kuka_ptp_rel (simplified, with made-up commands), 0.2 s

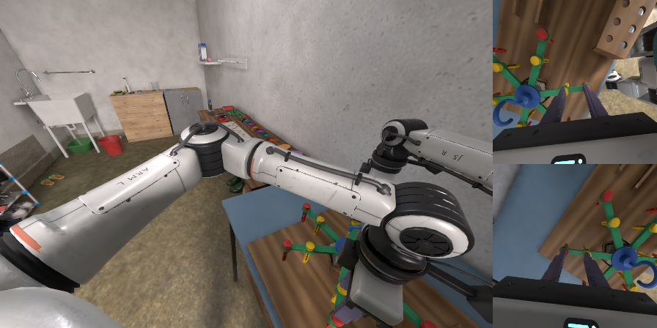R joints 97 9 -103 43 -76 88 -47, 612 -122 150, -2 0 -100, -98 18 2, 45. L joints 94 0 -90 98 91 -89 -2, 346 -81 148, 4 -2 -100, -98 17 -5, 46. Torso joints 363. Base. Camera 146 40 552, 75 37 -55, 44 -90 0

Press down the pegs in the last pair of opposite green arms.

R: PTP_REL {A1 -0.24, A2 -0.26, A3 0.23, A4 -1.11, A5 0.36, A6 0.31, A7 -0.81}
R: GRIP(45.7)
L: PTP_REL {A1 0.05, A2 -0.11, A3 -0.14, A4 0.24, A5 -0.32, A6 0.04, A7 0.39}
L: GRIP(46.1)
